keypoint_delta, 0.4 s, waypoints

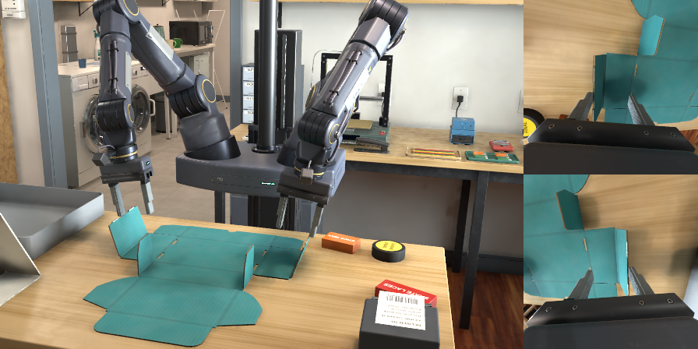R -291 459 1283, 17 98 -5, -95 17 25, 64. L 83 458 1187, -17 98 4, -95 -17 25, 65. Base. Camera 549, 0 28 96, 100 -1 0

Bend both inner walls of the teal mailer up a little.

R482514510490504502498499500 L521514499509504498501499501 B500500500
